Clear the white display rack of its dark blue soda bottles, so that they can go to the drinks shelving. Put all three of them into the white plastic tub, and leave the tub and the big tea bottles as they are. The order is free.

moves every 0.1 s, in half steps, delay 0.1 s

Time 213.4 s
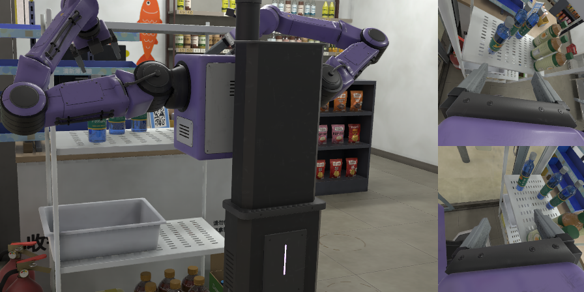C510 R495507654421562502476467591094e619491663 L418507626505564577589462526094e401530524

hold
R500504500 L500504500
R500512500e500512500 L500512500e500512500
R500524500e500526500 L500524500e500526500
R500538500e500542500 L500538500e499540502
R500550500e500550500 L500550500e500550500
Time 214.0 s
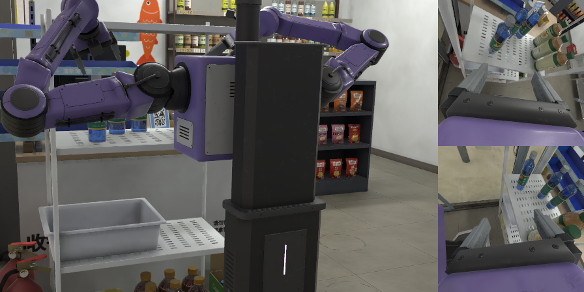C510 R495509654421562502476467591094e619492663 L418509626505564577589462526094e401532524

R500564500e502556501 L500562500e504560498
R500562500e502554501 L500562500e505558496
R500556500e502552501 L500556500e502554497
R500550500e500550500 L500552500e501550498
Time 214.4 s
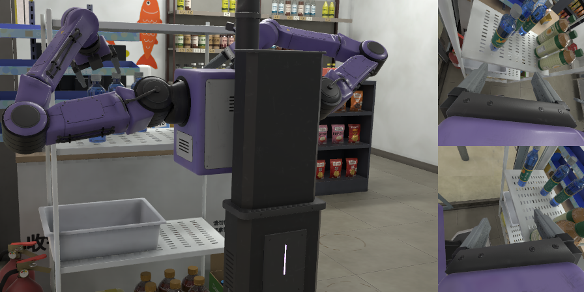C510 R495519654421562502476467591094e620501663 L418519626505564577589462526094e401541523

R500550500e500552500 L500550500e500552500
R500552500e500552500 L500552500e500552500
R500550500e500552500 L500550500e499550502
R500550500e501552498 L500550500e499550502
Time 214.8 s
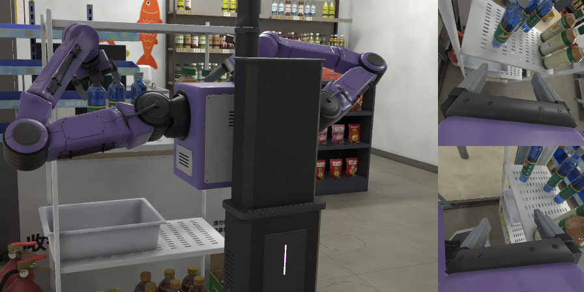C510 R495528654421562502476467591094e620510663 L418528626505564577589462526094e401550523

R500552500e501554498 L500552500e500554500
R500556500e500556500 L500556500e500556500
R500558500e500556500 L500556500e500556500
R500554500e500556500 L500554500e500554500
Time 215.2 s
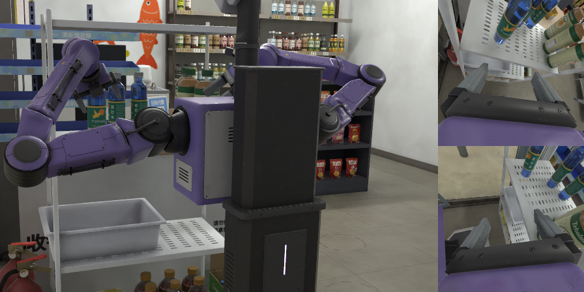C510 R495537654421562502476467591094e620520663 L417538626505564577589462526094e401559523

R500554500e500556500 L500554500e500556500
R501554498e500556500 L502554501e499556502
R501550498e500552500 L502550501e498552503
R500538500e498546499 L500538500e495542504
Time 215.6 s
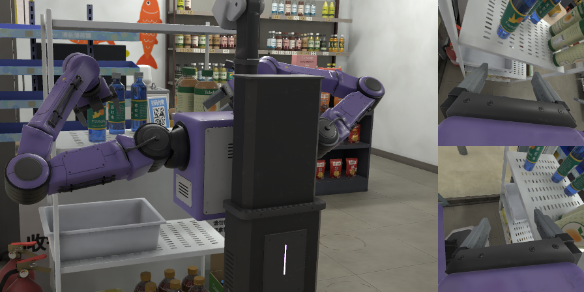C510 R495547654421562502476467591094e620529663 L418547626505564577589462526094e401569523

R500524500e498532499 L500524500e496528502
R500510500
hold
hold
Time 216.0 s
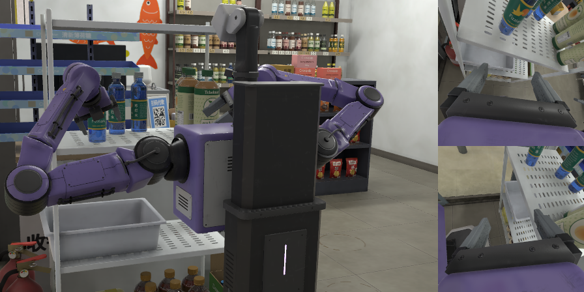C510 R495552654421562502476467591094e619536663 L418552626505564577589462526094e401575524

hold
L495490497498494503492
L491478495496486507500
L489466498493476512500
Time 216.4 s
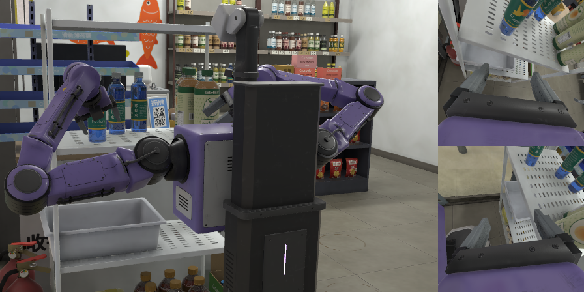C510 R495552654421562502476467591094e619536663 L417552625503564577589463528086e400574524

L488464504491468515500
L490470513489462517500
L494476522491458515500
L497484531491458515500
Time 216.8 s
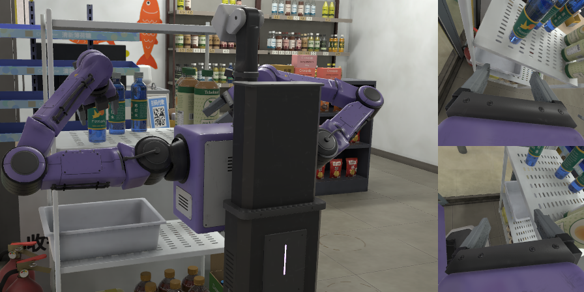C510 R495552654421562502476467591094e619536663 L415546626483568571584473546086e397565529

L503490542491458518500
L513500555492466524500
L523506569495476527500
L529514586497484528500
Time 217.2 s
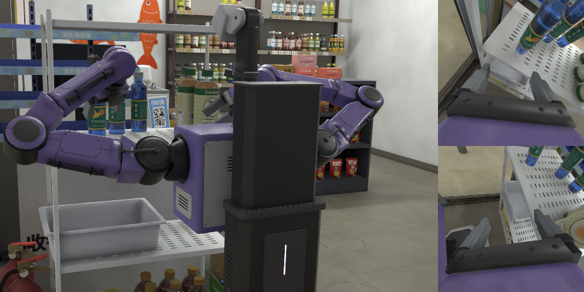C510 R495552654421562502476467591094e619536663 L416544634459568561574485566086e394550540

L527522601497486528500
L514526607498484522500
L499526600498482515500
L483522581497484508500
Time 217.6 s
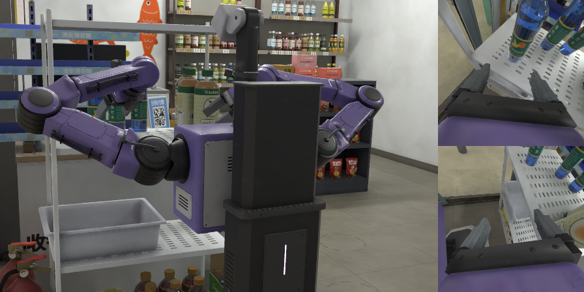C510 R495552654421562502476467591094e619536663 L420548651444562554568498573086e396535558

L474518557498490503500e505496553
L477510533e499506528
hold
hold
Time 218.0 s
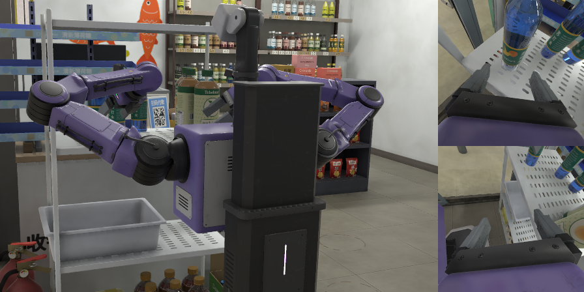C510 R495552654421562502476467591094e619535663 L416551661439561550563500577086e398531569

hold
L481504516
L462508535
L443512550
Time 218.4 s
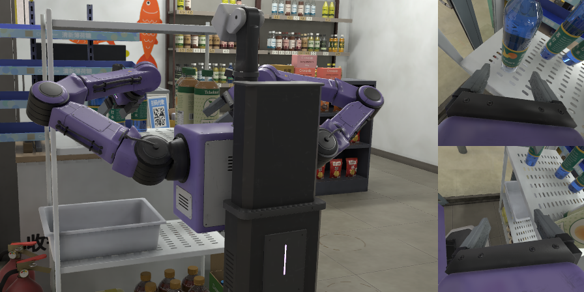C510 R495552654421562502476467591094e619535663 L415551662439561550564500577086e398532569

L440514552
L444512548
L451510540e494522517
L461508532502500501500
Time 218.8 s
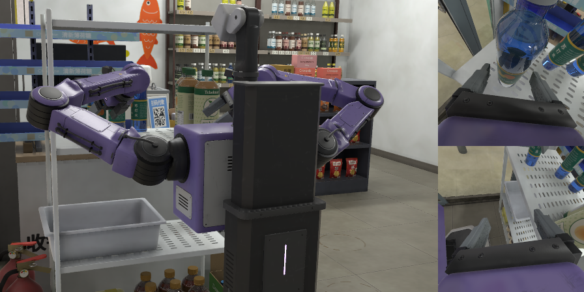C510 R495552654421562502476467591094e619535663 L405553671439562550563500577086e397535572

L471506524
L483504513
hold
hold
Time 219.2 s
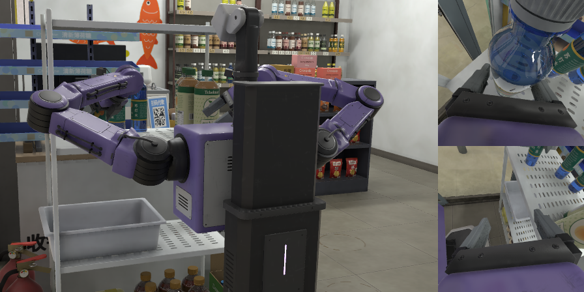C510 R495552654421562502476467591094e619535663 L400554675439561550563500577086e396537574

L500500500500500500460
hold
hold
hold
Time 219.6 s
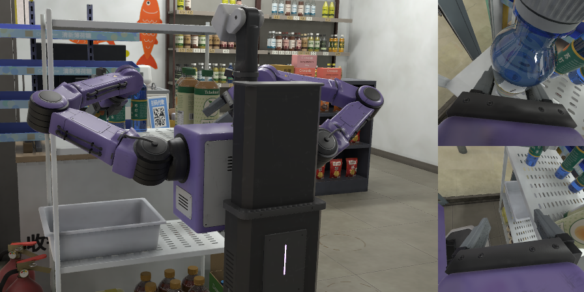C510 R495552654421562502476467591094e619535663 L400554675439561550563500577060e396537574

L500498500
L503488499
L505476496
L517466487
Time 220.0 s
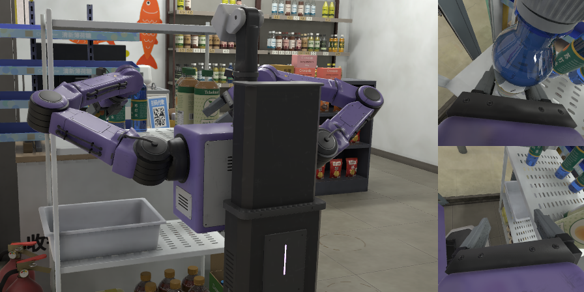C510 R494552654421562502476467591094e619535663 L400554675439561550563500577058e396537574

L528464477
L527472479
hold
hold
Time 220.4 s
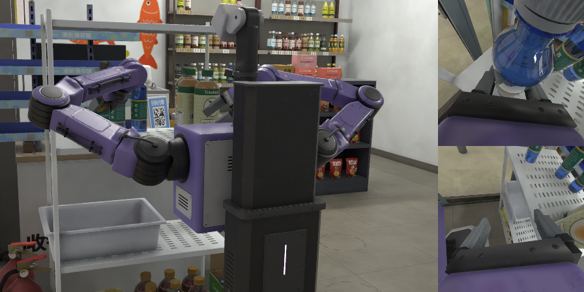C510 R495552654421562502476467591094e619535663 L404549672439561550564500577058e397534573

hold
hold
hold
hold
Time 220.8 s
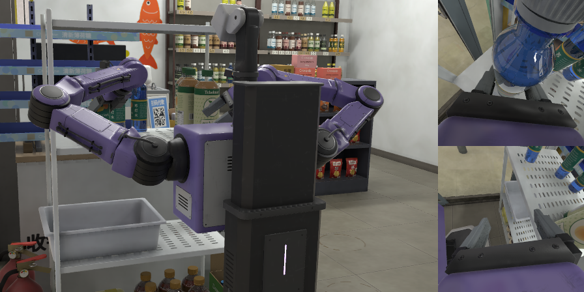C510 R494552654421562502476467591094e619535663 L404549672439561550563500577058e397534573

L501496498
L502496497
hold
hold
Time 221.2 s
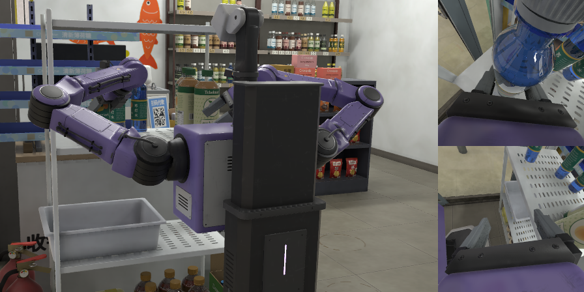C510 R494552654421562502476467591094e619535663 L404549672439561550564500577058e397534573

hold
hold
L507496469500496500500
L513494437499490497500
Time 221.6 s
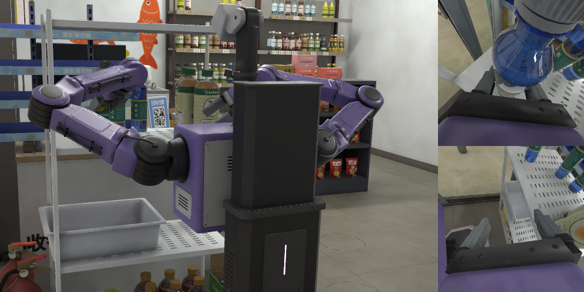C510 R494552654421562502476467591094e619535663 L404549672439561550563500577058e397534573

L519492401499482497500e497494448
L522492382498474496500
L522500377497468498500
L519512385497464498500
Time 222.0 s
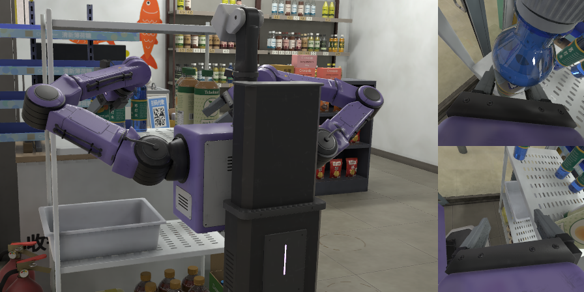C510 R494552654421562502476467591094e619536663 L407548655435562543555499584058e397533565

L516532402497462498500
L513552419498462496500
L509580440498464496500e505490491
L505602454496468495500
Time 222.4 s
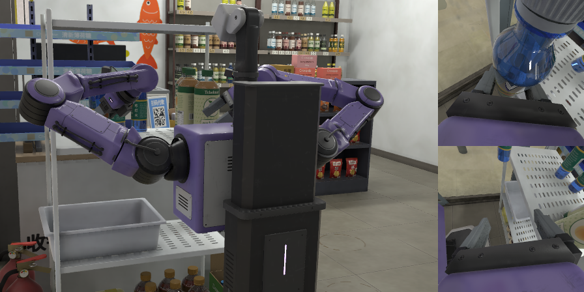C510 R495552654421562502476467591094e619536663 L409554639428564528536499593058e399529557

L503624469496472495500
L501634479497478493500
L499640490499484494500e484532537
L497640498499488497500e479538541
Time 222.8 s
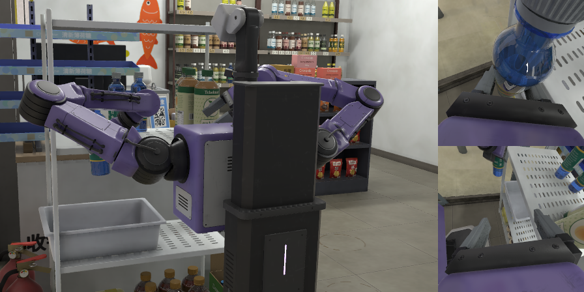C510 R495552654421562502476467591094e619536663 L410576634427566515520500598058e398530559

L492638505e480548547
L491634511
L489622514501504503500
L488606519501510506500
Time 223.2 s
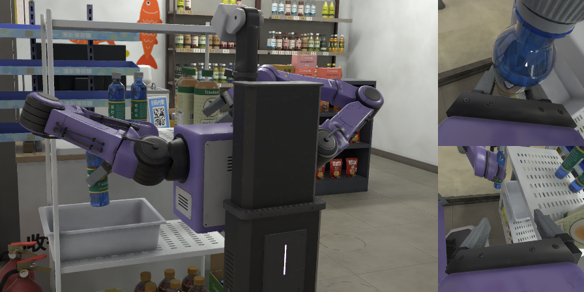C510 R494552654421562502476467591094e619536663 L408600635427567512516500599058e395538567

L487586520502516508500
L485566524503522511500e488548511
L481546531505528515500
L478530536506534518500
